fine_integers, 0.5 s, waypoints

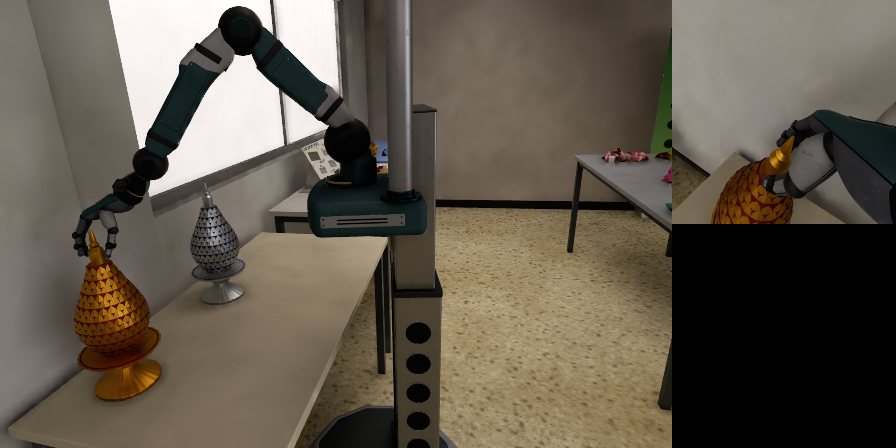R 633 214 353, 9 36 -93, 99 -13 4, 44, tips 15 17 124, 24 76 125, 6 76 125. Base. Camera -9 1052 677, 10 -94 -31, -99 -8 -6
63251,21437,35306,-21611,-19176,-4555,4423,1479,1680,12392,2389,7617,12512,638,7589,12510,0,0,0

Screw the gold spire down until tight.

63143,21697,35275,-16829,-28114,191,4411,1494,1693,12394,2385,7626,12509,634,7581,12514,-4,1,-1
